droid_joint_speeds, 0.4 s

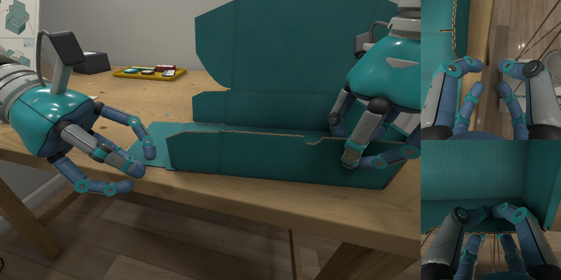R joints 76 47 -71 124 -101 89 47, 365 -133 57, 6 0 -100, -71 -70 -5, 6, tips 0 -10 124, 11 0 124, 0 9 124, -9 0 124. L joints 45 73 -64 131 -82 32 -86, 319 134 40, 1 -79 -62, -70 -44 56, 30, tips 0 22 123, 22 0 123, 0 -22 123, -22 0 123. Torso joints 363. Base. Head 9 33. Camera 166 14 193, 83 13 -55, 16 -99 0

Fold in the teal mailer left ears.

[-0.06, 0.01, -0.04, -0.01, -0.08, -0.04, -0.06, 1.00, 0.000, 0.073, -0.055, -0.081, 0.000, -0.082, 0.000, -0.095, -0.088, 0.087, 0.000, -0.091, 0.00, -0.01, 0.00, -0.01, 0.00, 0.01, 0.00, 0.76, 0.000, 0.000, 0.000, 0.000, 0.000, 0.000, 0.000, 0.000, 0.000, 0.000, 0.000, 0.000, 0.000, 0.000, 0.000, 0.000, 0.00, 0.00]
